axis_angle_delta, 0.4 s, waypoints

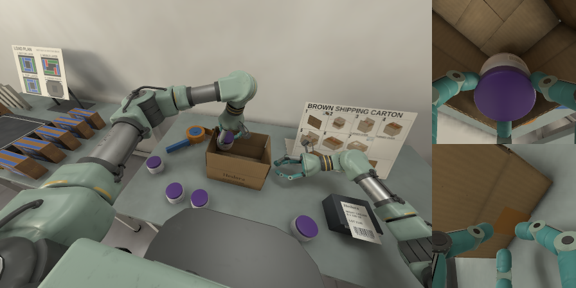R 529 -151 78, 1 90 -44, 0 -44 -90, 28, tips 0 -22 146, 20 11 147, -19 11 147. L 551 87 182, 17 16 -97, -95 29 -12, 59, tips 0 39 146, 33 -18 146, -32 -18 146. Base. Head 14 45. Camera 106 19 591, 68 17 -71, 25 -97 0

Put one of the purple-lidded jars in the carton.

right position: 0.0 0.0 0.0; rotation: -0.09 -0.91 -0.41 0.3; gripper: 2.9; index: 0.1 0.0 0.1; middle: 0.0 0.0 0.0
left position: 1.4 1.4 -8.8; rotation: -0.40 0.43 -0.81 0.7; gripper: 4.4; thumb: 0.0 -0.9 -0.2; index: -1.1 0.7 -0.3; middle: 0.9 0.6 -0.3
base: 0.0 0.0 0.0
